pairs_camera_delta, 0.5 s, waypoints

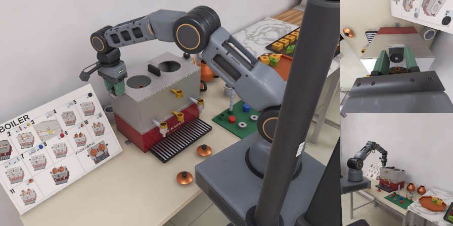R -195 -90 1055, 5 78 63, -78 -36 52, 38. Base. Camera 1604, -5 -77 -63

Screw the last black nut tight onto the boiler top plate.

position x=+1 y=+0 z=+0 rotation rx=-1.5 ry=-23.1 rz=-18.9 | base forward=+0 left=+0 turn_left=+0.0
